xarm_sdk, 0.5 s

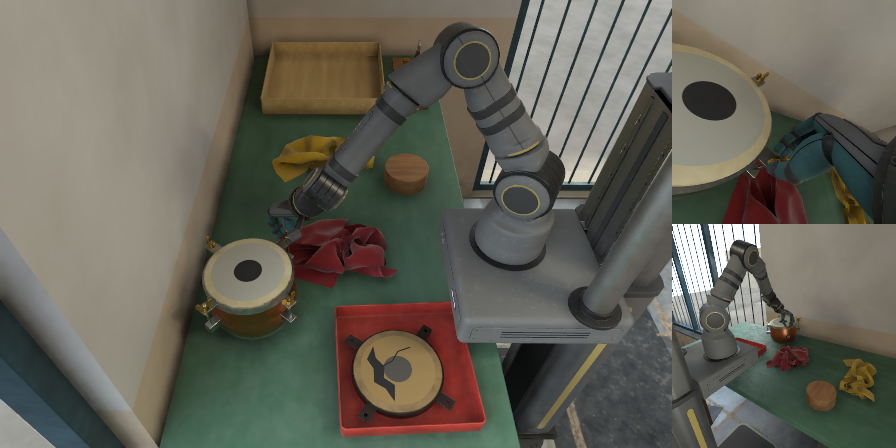R 512 -34 161, 0 0 -100, 78 -63 0, 15, tips 13 26 104, 17 53 106, 4 53 105. Base. Camera 392 672 945, 1 -69 -73, -100 -1 0
arm.set_servo_cartesian([512.1, -34.1, 161.3, 180.0, -0.1, 51.2])
arm.set_gripper_position(156)
arm.move_thumb(12.8, 25.6, 104.4)
arm.move_index(17.3, 52.9, 105.8)
arm.move_middle(3.6, 53.1, 105.1)
base.move(0.0, 0.0, 0.0)

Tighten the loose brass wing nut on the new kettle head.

arm.set_servo_cartesian([513.5, -35.3, 162.0, 180.0, -0.1, 35.7])
arm.set_gripper_position(6)
arm.move_thumb(14.3, 30.0, 103.4)
arm.move_index(17.3, 53.0, 105.8)
arm.move_middle(3.5, 49.3, 104.1)
base.move(0.0, -0.1, 0.0)
